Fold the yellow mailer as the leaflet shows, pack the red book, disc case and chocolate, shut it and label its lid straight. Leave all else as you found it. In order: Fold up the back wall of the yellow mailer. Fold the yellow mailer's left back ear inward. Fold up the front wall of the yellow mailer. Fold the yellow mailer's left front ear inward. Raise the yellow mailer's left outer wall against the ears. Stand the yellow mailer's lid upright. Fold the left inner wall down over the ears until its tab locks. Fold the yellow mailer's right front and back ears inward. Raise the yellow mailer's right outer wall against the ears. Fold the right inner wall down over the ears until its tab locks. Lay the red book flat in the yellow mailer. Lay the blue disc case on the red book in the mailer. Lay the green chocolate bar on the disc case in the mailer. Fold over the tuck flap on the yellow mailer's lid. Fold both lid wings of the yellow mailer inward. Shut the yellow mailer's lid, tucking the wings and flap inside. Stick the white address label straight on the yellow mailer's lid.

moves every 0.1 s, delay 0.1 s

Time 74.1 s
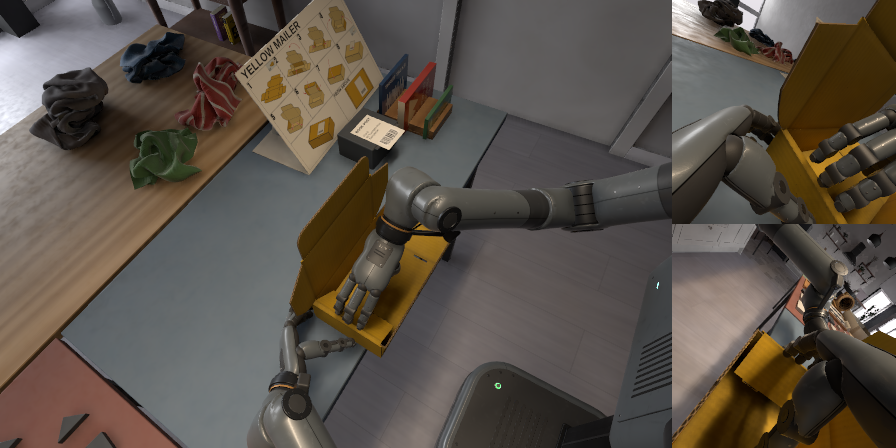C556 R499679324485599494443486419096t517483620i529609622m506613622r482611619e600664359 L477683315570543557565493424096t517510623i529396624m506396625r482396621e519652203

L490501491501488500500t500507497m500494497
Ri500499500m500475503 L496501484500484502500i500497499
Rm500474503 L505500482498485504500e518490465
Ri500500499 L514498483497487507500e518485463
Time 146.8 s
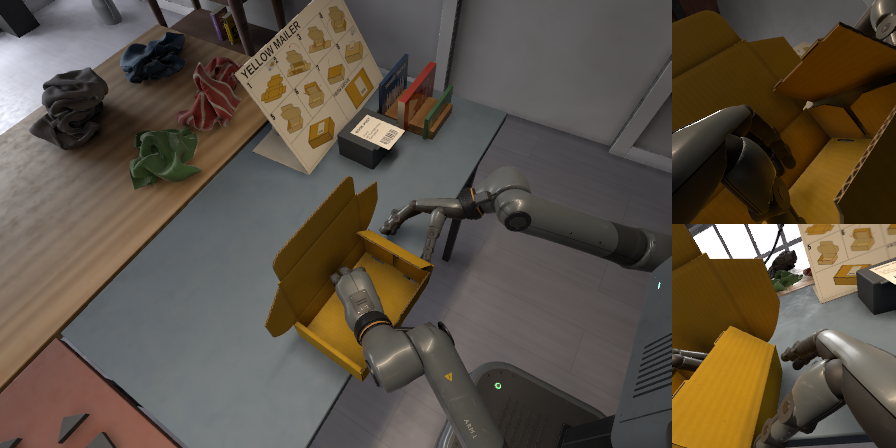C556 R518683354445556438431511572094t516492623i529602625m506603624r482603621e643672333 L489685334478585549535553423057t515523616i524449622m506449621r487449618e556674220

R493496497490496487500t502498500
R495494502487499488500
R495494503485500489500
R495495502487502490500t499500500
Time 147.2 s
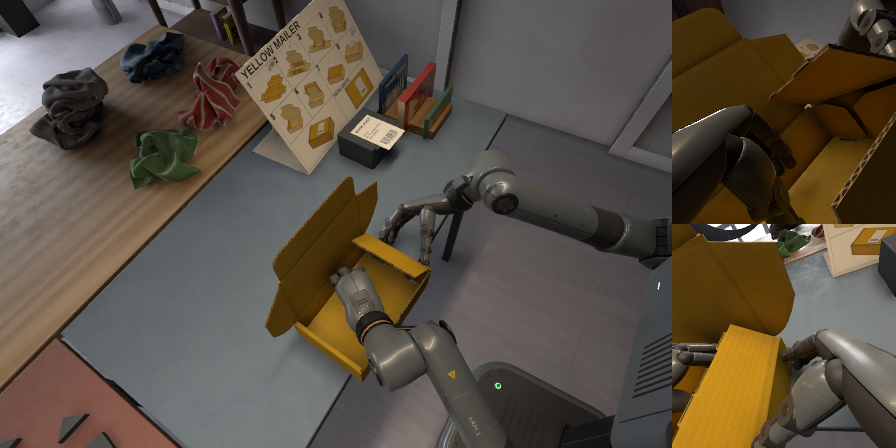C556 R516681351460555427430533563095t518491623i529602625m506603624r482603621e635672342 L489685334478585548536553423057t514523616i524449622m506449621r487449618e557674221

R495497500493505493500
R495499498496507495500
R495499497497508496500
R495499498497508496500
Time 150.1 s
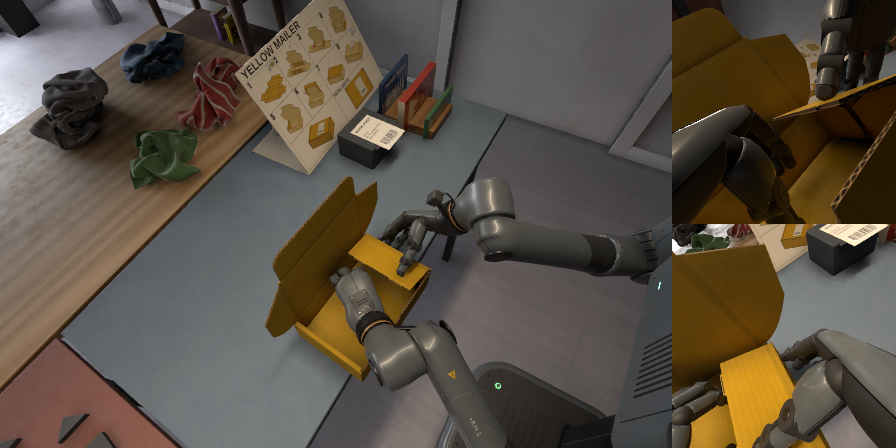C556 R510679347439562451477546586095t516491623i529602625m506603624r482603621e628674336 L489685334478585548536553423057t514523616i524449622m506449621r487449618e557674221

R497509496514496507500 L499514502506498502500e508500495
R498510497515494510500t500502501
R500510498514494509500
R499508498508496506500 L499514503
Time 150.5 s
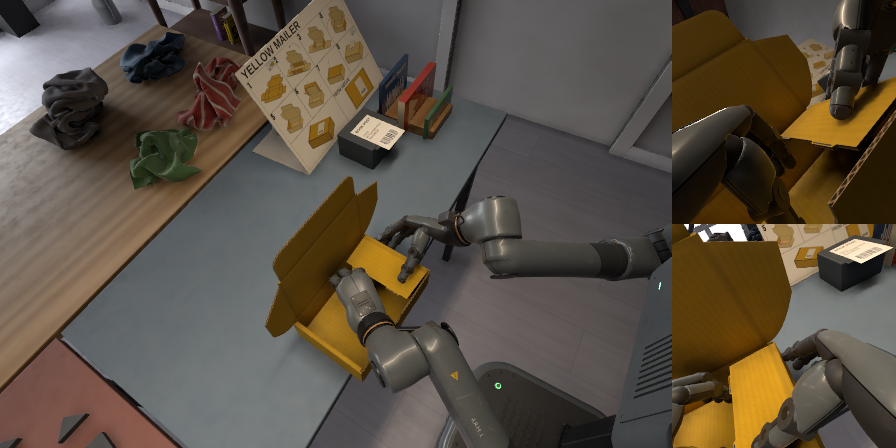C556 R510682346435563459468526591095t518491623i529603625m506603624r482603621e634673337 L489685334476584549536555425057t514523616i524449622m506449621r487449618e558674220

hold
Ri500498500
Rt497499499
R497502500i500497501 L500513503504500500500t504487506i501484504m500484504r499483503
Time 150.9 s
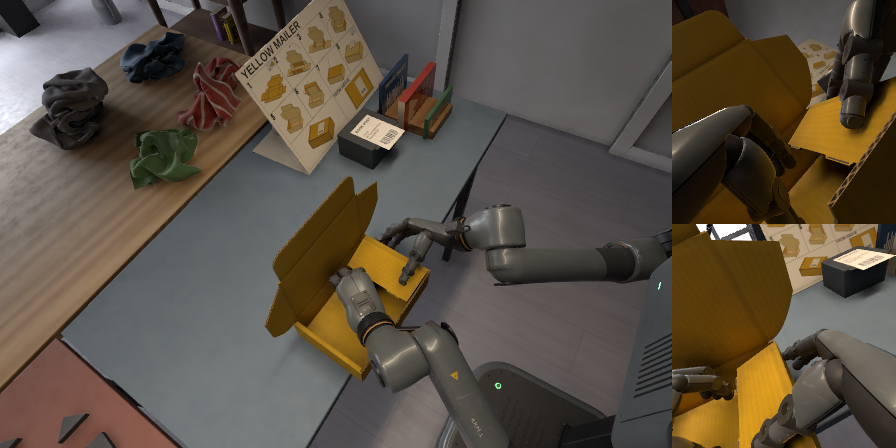C556 R511683345433563460465521592094t519493624i529604624m506603624r482603621e638673336 L489685334476584549536555425057t514523616i524449622m506449621r487449618e558674220

Rt497498499i500496501 L504503503499505499500t503474508i504459504m500456504r496459504
L508492504495511498500t504474509i504455502m500457503r496460504
Rt497499499i500495501 L509479506494513497500t503491503i504459497m500461499r497461500
R498503495500498500500i499492503 L513472505493515496500t500512497i504460491m500475496r498474497
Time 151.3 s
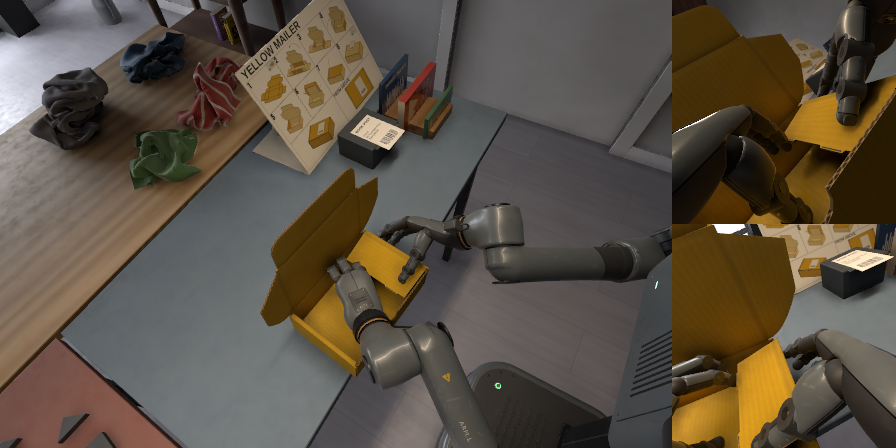C556 R510683347432563461467521592096t519491623i529608622m506603624r482603621e638673336 L490684334484588544531547417071t517500625i527418627m506408626r484414623e551672217

R497505493i499489504 L513477497494517499500t500516495i504465489m500485497r498477495
Rt493500499i498485505 L509486489495519501500t499512496i504467486r498479493e466481481
Rt493503499i498481506 L504492485496520502500t500506498i503473486r498480491
R492509494501496499500t493507500i498480506 L502492483496520502500i502480488r498483492
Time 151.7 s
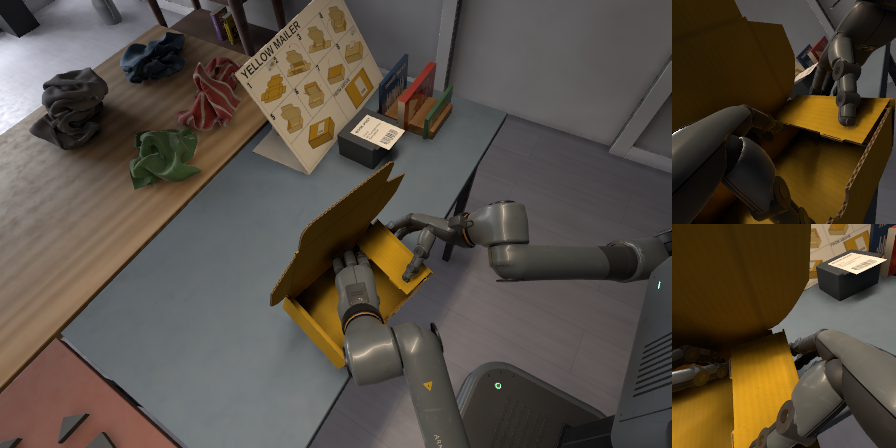C556 R512681347432562461467521592096t519485621i530610622m506603624r482603621e639672336 L493677328493593536512536408096t517515620i530387620m506389623r482390619e534666212

Rt497508503i499491503m500498500r500496500 L502492482495520502500
R495508498i500496501 L501491482495520503500i501494495r499493496
Rt500512504 L499492481496520503500i500497497r500497498
Rt501515505i500501500 L498494481497518502500i500501499
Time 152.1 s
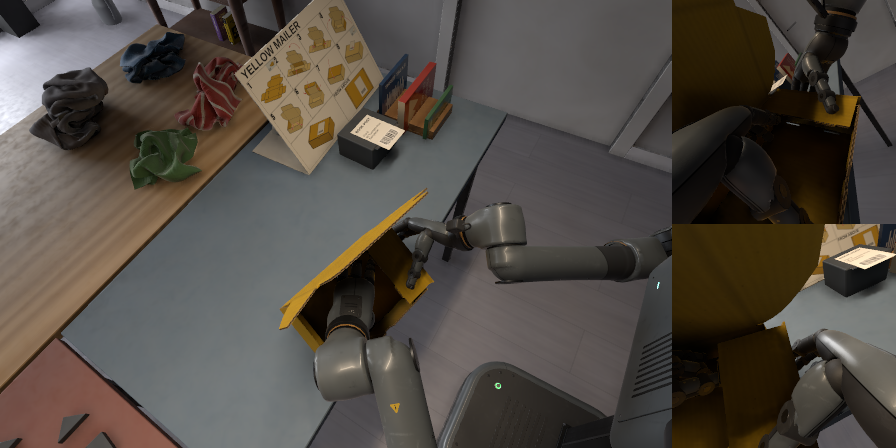C556 R511682345433562459464522591096t516476617i529601625m506601624r483599621e638672336 L493675319498596529486529405096t517517620i531377615m506389623r480377613e523656203

L499499492502515499500i500502499r500501501
R499506502 L499506504507513496500i499507503r501510505
R500505502t495512503i499493501m500493500r500495500 L499509511510512494500i499510505r501512506
Rr501493500 L500509512511511494500
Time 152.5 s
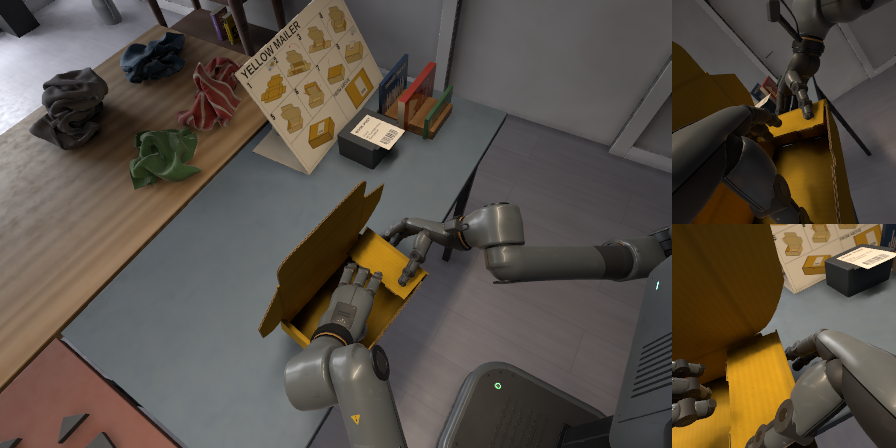C556 R510682345433562459464522591096t523488622i529603624m506601624r483599621e637672337 L493675317507594534467534412096t517517620i530383617m506389623r481382616e519651202

Rm500494500 L500510511511511494500i499505503
Rt494512503i500496500m500496500r500496500 L500509510511511494500
L499509511511510494500
Rt493509502r500498500 L499510511511510494500
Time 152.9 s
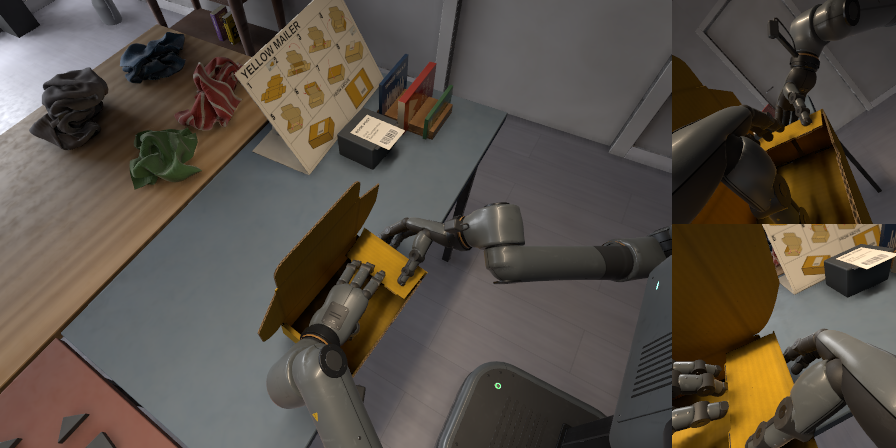C556 R510682345433562459464522591090t524489623i528598625m506593624r483592621e637673336 L494678323522585548457552426096t517517620i530389621m506389623r482389619e519655209

Rt493508502i500498501 L499509511511510495500
Rt493507501 L499510510510510495500
Ri500499500 L500510506506506497500
Rt493505501m500501500 L501513503
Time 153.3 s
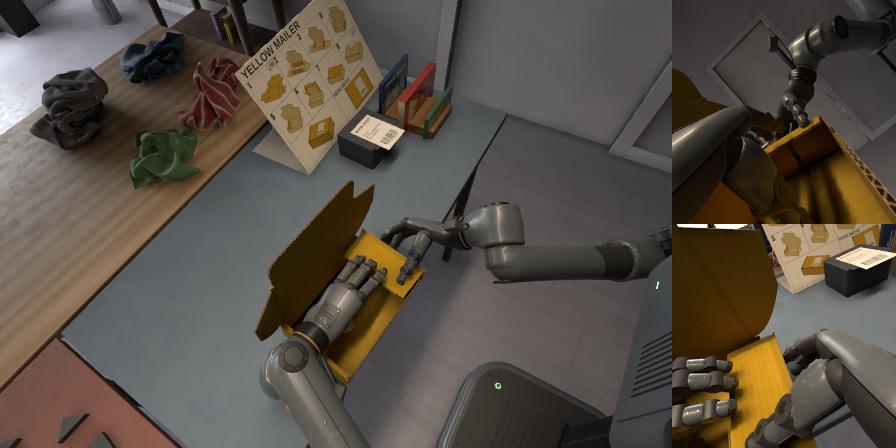C556 R510682345433562459465522591087t525492624i528599625m506592624r484590621e637673336 L494681327535575556451566443096t518517620i530390621m506389623r482389619e518658219

L501516501t498499500
L501516501
Rt490500500 L501517501
Ri500497501 Lt498501499
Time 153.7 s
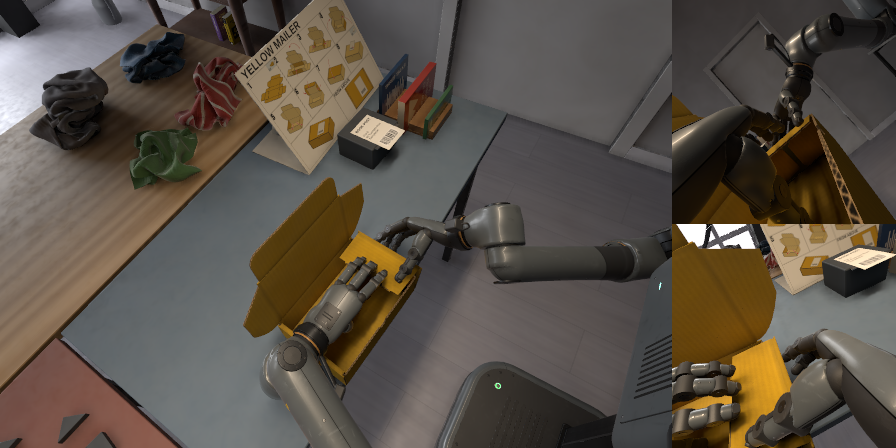C556 R510682345433562460465522591085t526496625i529601624m506593624r484590621e637672336 L494683327534576555450565442096t518516620i530390621m506389623r482389619e518658221

L501515503
hold
L501513503t498503499
L498505502t498503499
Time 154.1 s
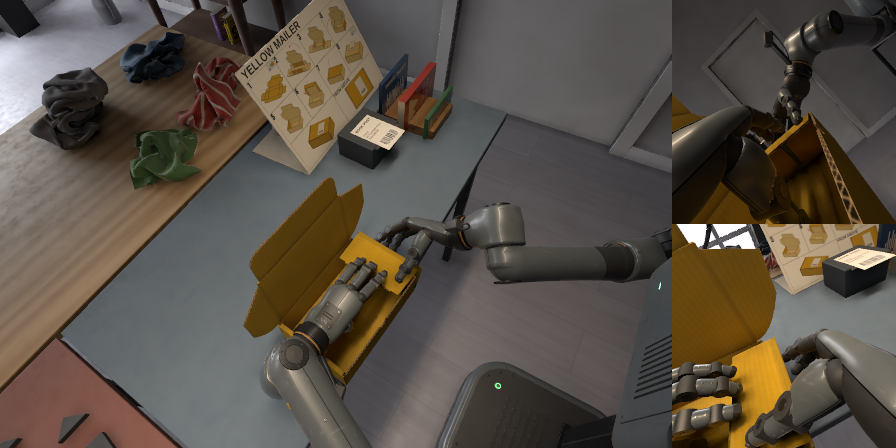C556 R510682345433562460465522591085t526495625i529601624m506593624r484590621e637673336 L494683327533577554450563441096t517515620i530390621m506389623r482389619e518658220

L494497500504501496500t498504499
L485496498506502495500
R499504499 L479498494507502494500
R498502500 L484503494506502495500t500500499
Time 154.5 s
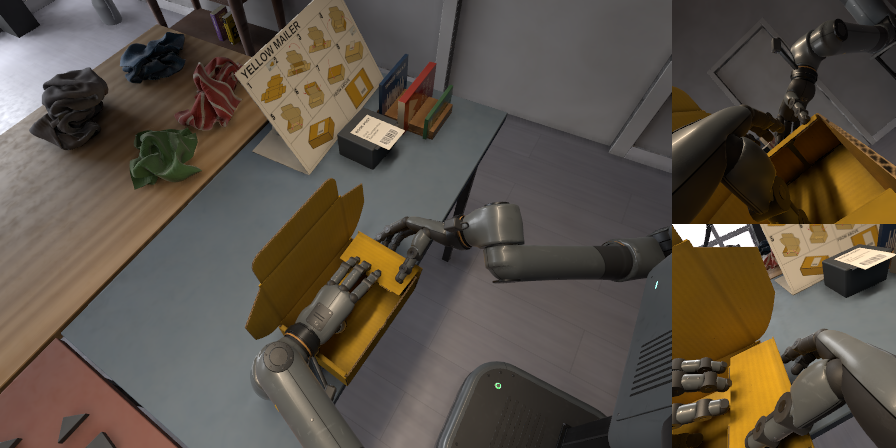C556 R510682346433562459465522591087t525492624i528599625m506593624r484590621e638673336 L490681326538573557452568445096t516518620i530390621m506389623r482389619e517658222

R497500501 L495509498
R497497502 L499512500501500499500t500502499
R495496502 L500515500
R490498500498500499500e489501505 L501515501
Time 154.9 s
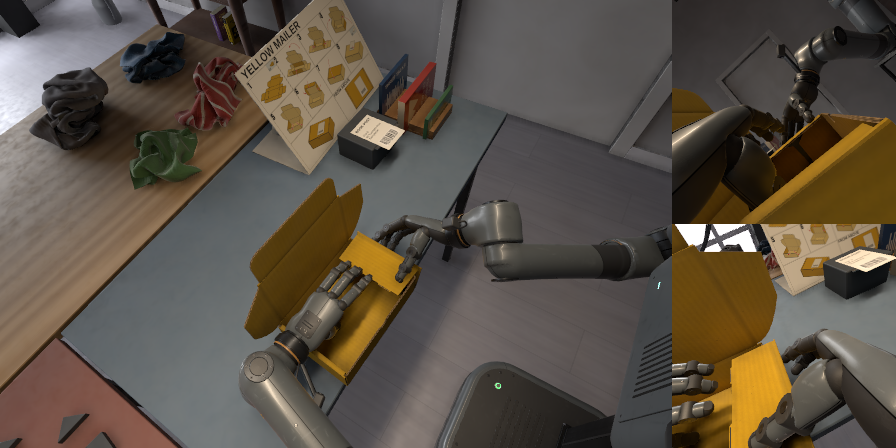C556 R509681346433563460465522591086t520493624i528599625m506593624r484590621e636673337 L487682325540569560453572449096t517513620i530390621m506389623r482389619e515657225

R487502497495501496500 Lt499507498
R486504497493502495500 Lt500509497
R487504497493502496500 L502514503t500511497
R492503498496501497500 Lt500512496
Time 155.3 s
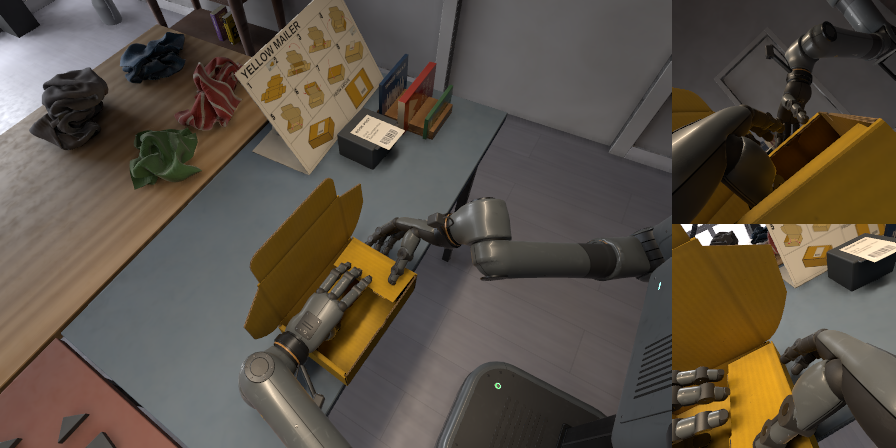C556 R505681344436563456468531590086t517493624i528598625m506593624r484590621e629674337 L487682324540570559452571448096t517511621i530390621m506389623r482389619e515657225

Lt500513496
R495503500 Lt500513495
R495503500 L500515501t500513495
R495504499500499500500 Lt500514494
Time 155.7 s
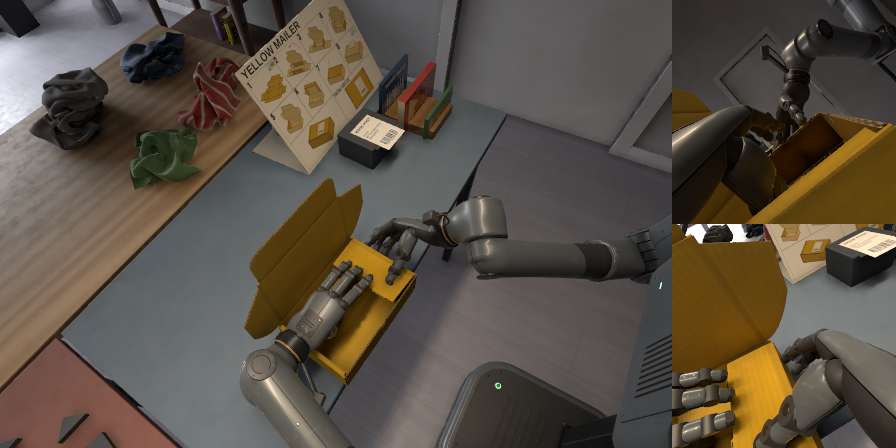C556 R504681344436563456470533590086t517494624i528599625m506593624r484590621e627674337 L487682325539571559452570448096t517513622i530390621m506389623r482389619e515657225

R496506499505498503500 L501516502499499499500t500515493
R496509498510496506500 L502517503496498502500t500515493
R497509498510495506500 L502519504493499505500t500515493
R497508499507494505500 L503520505490499507500t500515493
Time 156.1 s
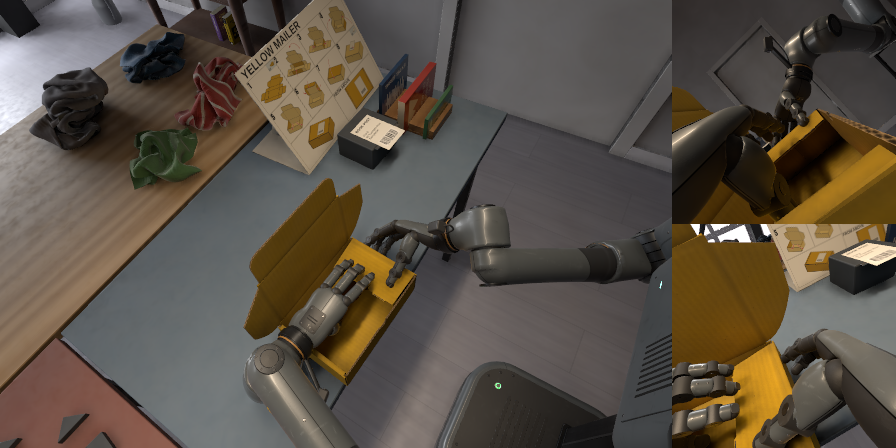C556 R504682344433563460466522591085t518494624i528599625m506593624r484590621e630674337 L488683326535576555450565443096t516514621i530390621m506389623r482389619e515657224

R497507500504495503500 L502521506488498508500t500516492
R496504500500497501500 L501521504488498507500
R496501501494496497500t498497499i500503500m500509500r499512500 L499519501493499504500t500515492
R497497504489495494500 L498516498498500500500t501512493
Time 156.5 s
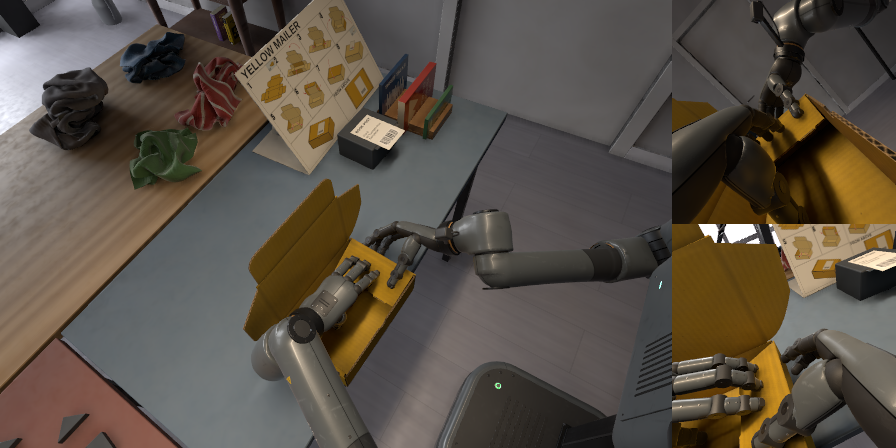C556 R504683344433562459461518590085t518495624i528599625m506593624r483591621e633673337 L489686329522589540443545431096t516521618i530390621m506388622r482389619e513655223

R498494505486494493500t500499500i500501500m500506500r499508500 L499513499500500499500t501502500i500506502m500505501
R499494505486492493500t500499500i500501500m500503500r500503500e491495525 L499512499500500499500t501484507i499513503m500510502
R500497506491488496500t500499500 L499512499499499499500t501470511i499520505m500514503
R501500508495484500500i500499501 L500514500499500499500t501467510i499516503
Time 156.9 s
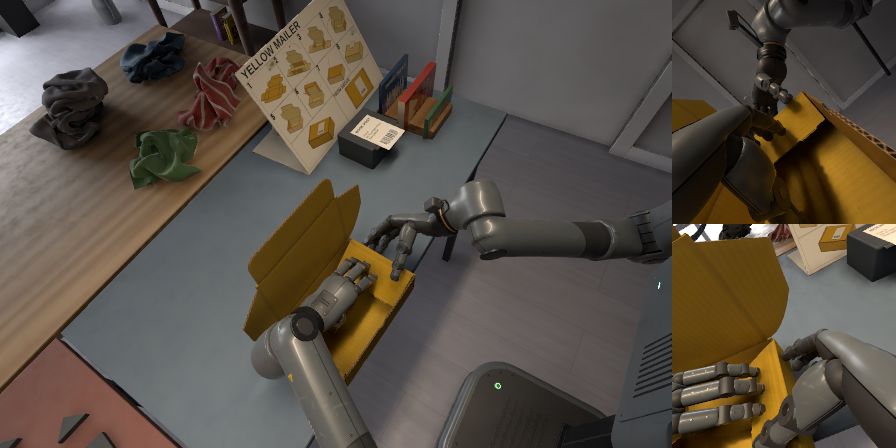C556 R505681345444558441455539580094t517492623i529604624m506602625r482602621e629672346 L489687328521590539442543430096t515524617i529397624m506391623r482389619e513654223

R502501509496483501500 Lt502467507i500507502m500504501
R502501509497483502500 L503513504501500498500t503481504i501497499m500497499
R501502508499483503500i500498501 L504513504501500498500t503492501i501492498m500495499
R501503507501485504500 L505514504501500498500t503498500i501490497m500494499
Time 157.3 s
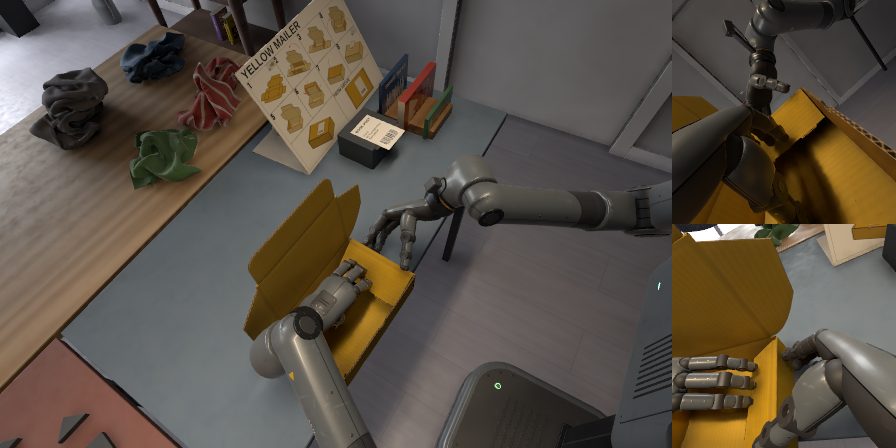C556 R507680348459554426436541565095t517491623i529603625m506602625r482602621e630667357 L488687327518591536442540429088t514506623i528406626m506397624r482389619e512654222

R501505506505487506500i500498501 L504513503501500498500t503503500i501490498
R500506505509490508500i500497501 L504513502t503503499i501493498m500495499
R500507502510495509500 L503513501500500498500t503504499i501495498
R499508500510500509500 Lt503505499m500495499
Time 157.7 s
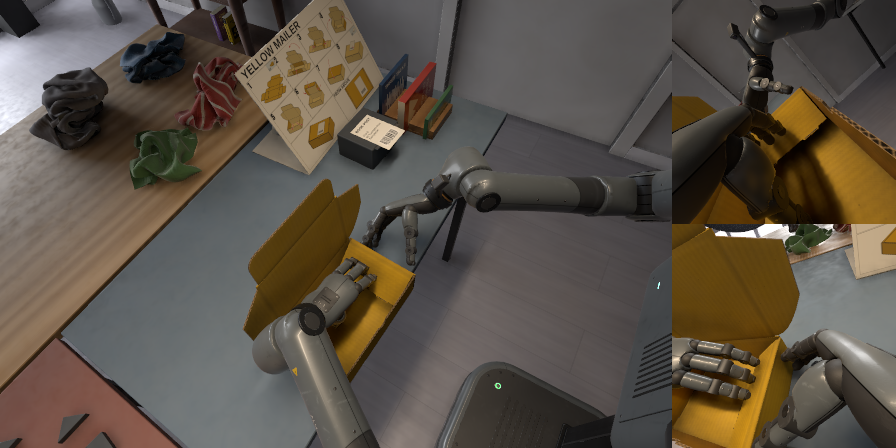C556 R508682351466558426422527557094t517491623i529601625m506602625r482602621e632664363 L489687328517592535441538429096t514509622i529395623m506395623r482389619e512653223

R497507498509505509500 L502513501500500499500i500497499
R496506496507509508500i500501500 L503513501499500499500t503505499m500495500
R497504497504507505500 L502513501496499501500t502505499
R498503500i500502499 L502514501494499503500t503505499
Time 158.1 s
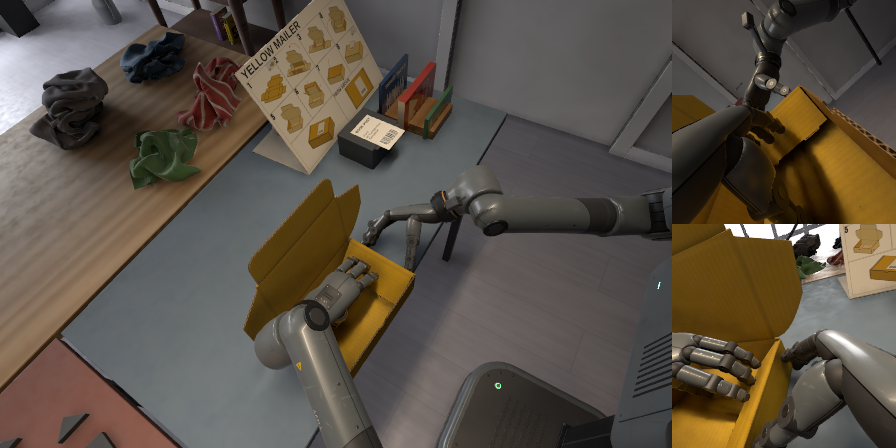C556 R508685350453561436425510565094t517491623i528600625m506602625r482602621e637668355 L489688329515594532441534427096t514510622i529392622m506393623r482389619e511653223

L502513502493499504500t503506499i500499500e496496500
R499502502 L502513501493499504500
L501511500496499502500
hold
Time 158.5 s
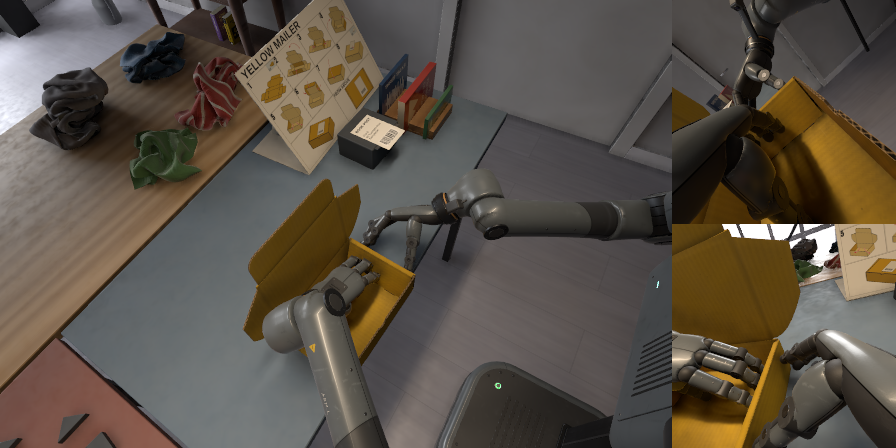C556 R507685350452561437425509566093t517491623i528598626m506602625r482602621e638668353 L490690330508597522439522424096t515511622i529391622m506390623r482389619e509651224

L500508498
hold
Lt502503499
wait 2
R500500499
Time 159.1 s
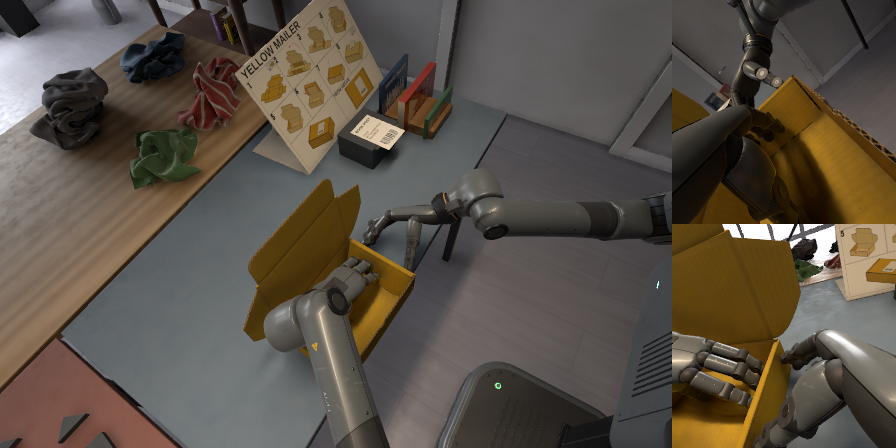C556 R507685350452561437425509566093t517491623i528598626m506602625r482602621e638668353 L490690330507597521439521423096t515514621i529391622m506390623r482389619e509651224

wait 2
R499501501
hold
L502509497497500501500t502504499i500498499m500498499r500499499
L506511493492499506500t501511496i501492495m500492495r499493496
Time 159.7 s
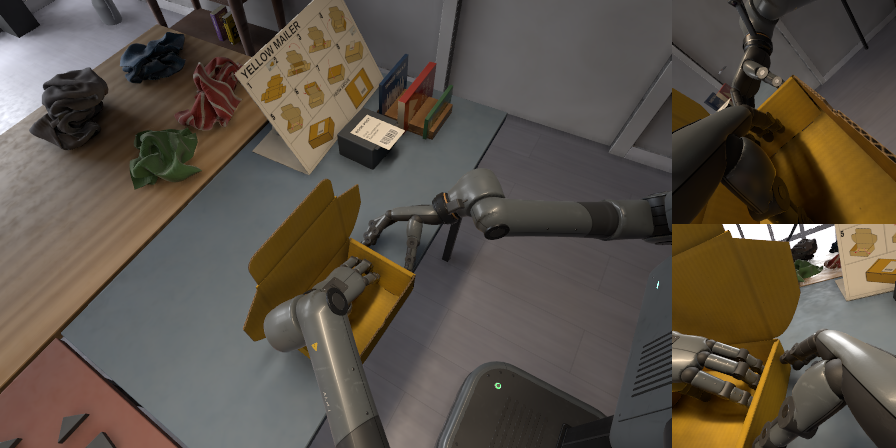C556 R508685350452561437425509566093t517491623i528598626m506602625r482602621e638668353 L490690330507597521439521423096t515514621i529391622m506390623r482389619e509651224

L509511495490499507500t502516491i501489493m500488492r499488491
L511508503493499505500t502515490i502486490m500485490r499490493
L512505509496500503500t501513489i502486490m500487491r499492494
Rt502502501i501505498 Lt500511492i502486490m500487492r499492494
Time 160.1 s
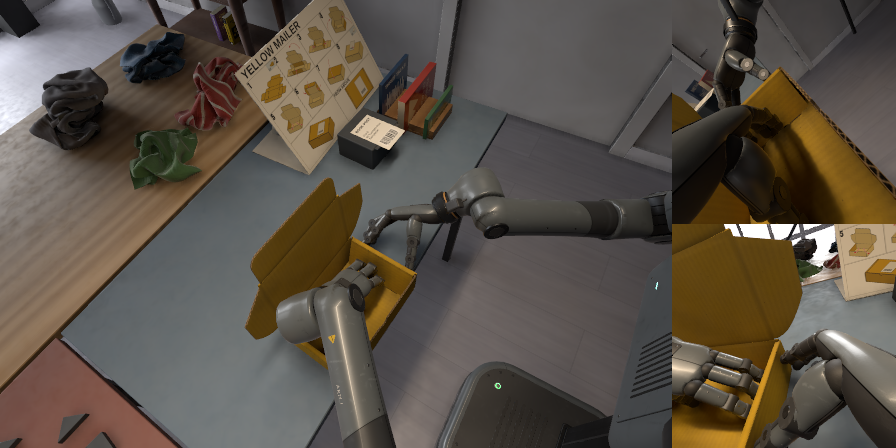C556 R508685351452561437426510566094t515490623i528598626m506602625r482602621e638668353 L491693328498600510439507421096t517522617i530385617m506384617r481381613e508650224

Rt503502501i501506498 Lt499508494i502486491m500486492r499490493
Ri501507498 Li502486491m500485492r499490493
Rt505503501i501508497 Lt500500499i501487492m500486493r499492495
Ri501508497 Li501490493m500487494r499494496
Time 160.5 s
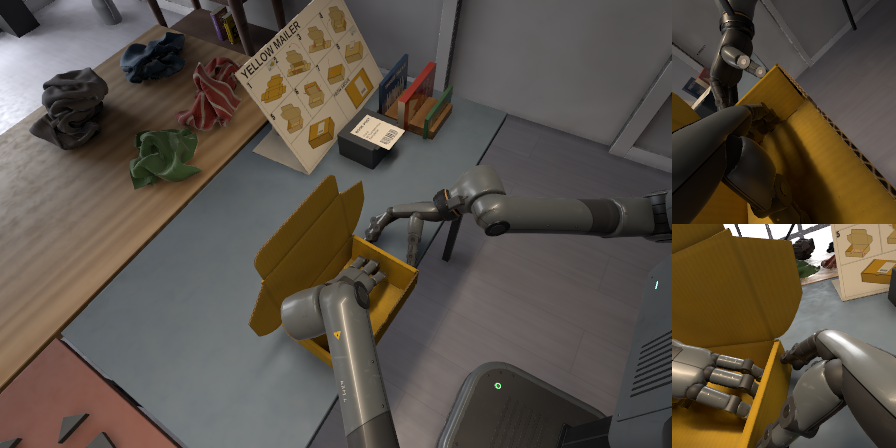C556 R509685352452561437426510566094t514490622i528599626m506602625r482602621e639668353 L492694329498600509440506420096t517532610i531377611m506378612r480375608e508650224

Rt506504502 Lm500489494r500497498
R496500495 Li500497497r500502502
Rt506505502i501506497 Li500498499m500491495r500504504
R497500496i501506497 L504498503i500499500r500504504
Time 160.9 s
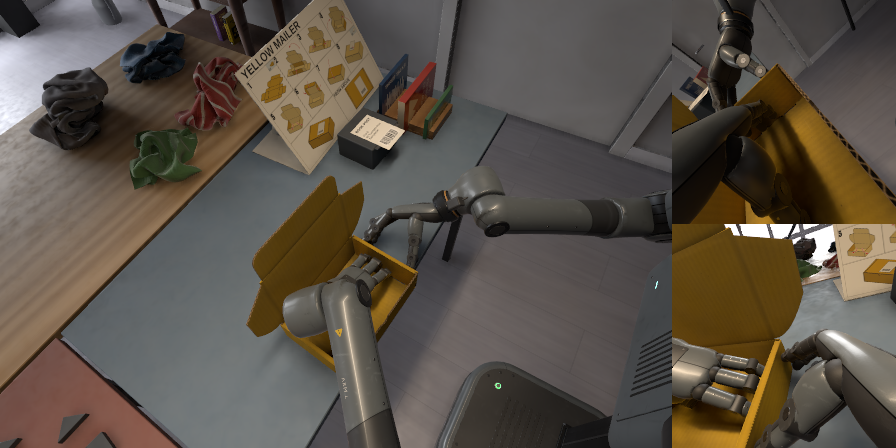C556 R508685351452561437425510566096t515489622i529602625m506602625r482602621e638668353 L492694329498600508440505420096t517532610i532370607m506373611r480370605e508650225

R497500500 L502498504i500500501r500503502
R494501511t506505502i501506497 L501498516500500501500i500501501
R492501524500499500500i501506497 L499499528i500502502m500493496
R491500530i501507497 L499499534500500500500i500503502
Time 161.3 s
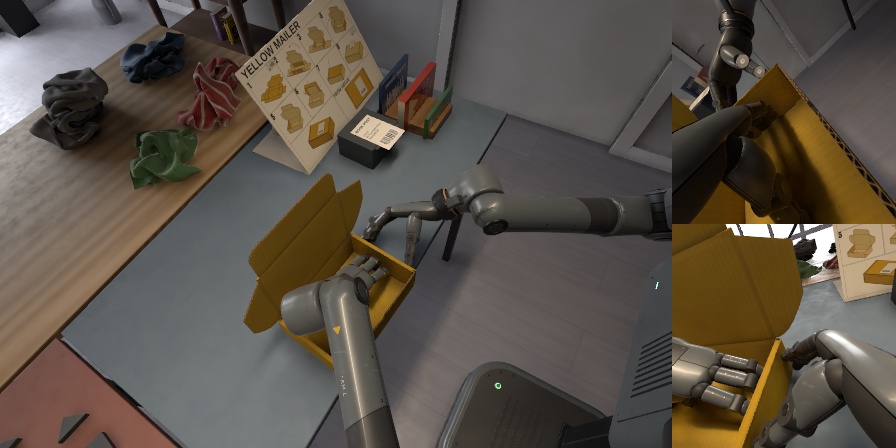C556 R507685353452561437425509566095t518491623i529603625m506602625r482602621e638667355 L491694331498600508440505420096t517532610i532370608m506372611r480374608e507650227

R490500531500499500500i501507496 L499499535500499501500i500504502
R491499530500498501500t503504501i501507496 L499498534i500503502m500494496
R491499530i501507496 L499498533501500501500
R491499530500499500500i501507496 L499499533m500494497
